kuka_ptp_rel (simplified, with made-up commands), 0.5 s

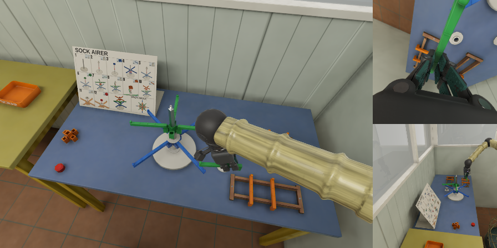R joints 101 64 59 125 -112 -87 -37, 590 -378 932, 7 -36 -93, 98 21 0, 11. Torso joints 735. Camera 273 -302 1552, 58 14 -80, 25 -97 1

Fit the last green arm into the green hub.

PTP_REL {A1 1.92, A2 -4.23, A3 0.20, A4 5.92, A5 -4.86, A6 5.20, A7 -20.52}
GRIP(0.0)
SET_torso({t1 3.1})
